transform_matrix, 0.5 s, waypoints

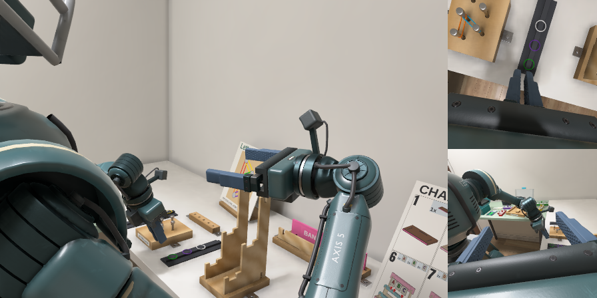R 391 -98 340, -32 95 -7, 94 32 9, 110. L 404 200 72, 41 4 -91, 10 -99 1, 8. Base. Camera -9 -586 530, 59 77 -25, 80 -60 3
right matrix: -0.111 0.942 -0.316 0.391 0.036 0.322 0.946 -0.098 0.993 0.093 -0.069 0.340; gripper: 0.110
left matrix: 0.905 0.100 0.414 0.404 0.094 -0.995 0.037 0.200 0.416 0.006 -0.909 0.072; gripper: 0.008
base: 0.000 0.000 0.000

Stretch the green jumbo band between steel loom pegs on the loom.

left matrix: 0.905 0.101 0.414 0.436 0.094 -0.995 0.036 0.200 0.416 0.006 -0.910 0.031; gripper: 0.009
